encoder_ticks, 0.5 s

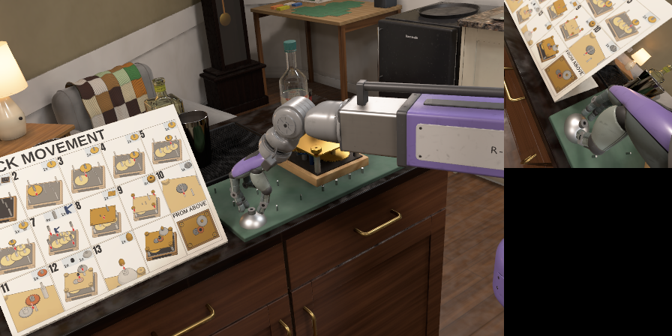R joints -46 89 81 2 -52 -2, 498 502 50, -1 1 -100, 67 74 0, 25, tips 15 27 122, 24 68 123, 6 67 123, -9 31 78, -18 32 70. Torso joints 710. Base. Camera -411 626 599, 88 -13 -45, -21 -97 -12
1519,3062,81,2068,1455,2025,25,15,27,122,24,68,123,6,67,123,-9,31,78,-18,32,70,710,0,0,2048

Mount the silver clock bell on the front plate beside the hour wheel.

1519,3054,81,2068,1464,2025,25,15,27,122,24,68,123,6,67,123,-9,31,77,-18,33,71,710,0,0,2048
